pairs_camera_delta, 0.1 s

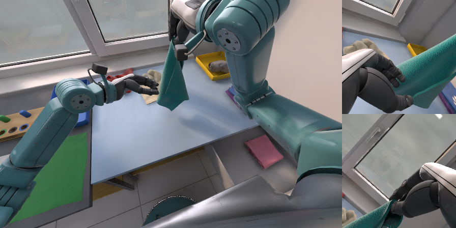R 10 -215 353, -23 4 97, -34 -94 -4, 0, tips 14 37 126, 21 53 126, 3 50 126. L -57 -89 432, 93 17 32, 14 64 -76, 28, tips 15 -25 125, 21 -68 125, 4 -68 125. Base. Head -20 54. Camera 1204, 0 -58 -81

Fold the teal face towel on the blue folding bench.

R: position x=+0 y=+0 z=+0 thumb thumb_x=+3 thumb_y=+18 thumb_z=-7 index index_x=-1 index_y=-12 index_z=-5 middle middle_x=+2 middle_y=-6 middle_z=-4 | L: position x=+13 y=+4 z=+1 grip=-1 thumb thumb_x=+0 thumb_y=+0 thumb_z=+0 index index_x=+0 index_y=+0 index_z=+0 middle middle_x=+0 middle_y=+0 middle_z=+0
